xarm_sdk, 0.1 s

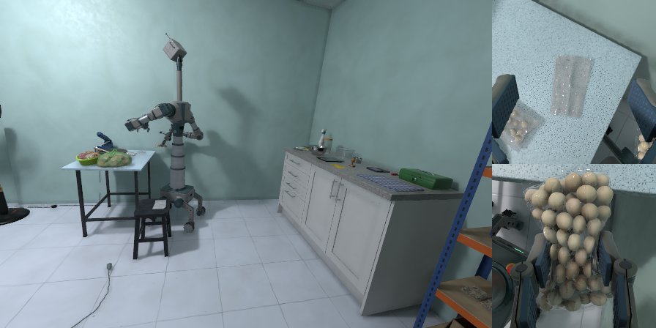R 298 -216 108, 46 27 -85, 49 -87 -1, 41. L 484 -135 256, 50 -46 -73, -68 -74 0, 96. Base. Camera -927 2074 584, 9 -97 -25, -99 -11 9
right.set_servo_cartesian([297.6, -216.0, 107.7, -179.6, -32.1, 29.3])
right.set_gripper_position(363)
left.set_servo_cartesian([484.1, -134.7, 255.9, -179.8, -42.7, -42.8])
left.set_gripper_position(850)
base.move(0.0, 0.0, 0.0)

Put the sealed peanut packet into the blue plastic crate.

right.set_servo_cartesian([295.4, -215.6, 108.9, -179.7, -32.3, 29.4])
left.set_servo_cartesian([481.4, -134.4, 257.4, -179.6, -42.9, -42.9])
base.move(-24.2, -3.9, 0.3)
